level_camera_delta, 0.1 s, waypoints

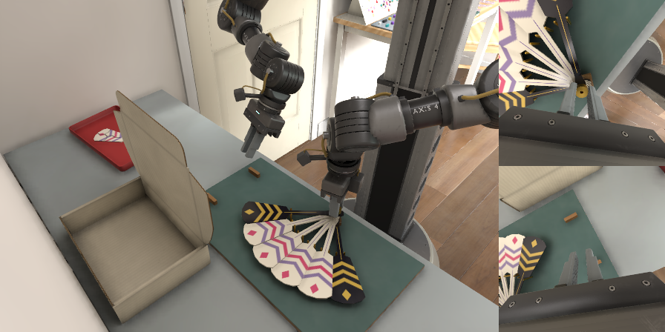R -34 588 763, -45 86 -22, -44 0 90, 16. L 170 646 606, -1 100 0, 52 0 85, 20. Base. Camera 705, -3 64 77, 100 5 0

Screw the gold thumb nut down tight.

R500500500 L500500500500578500480 B500500500
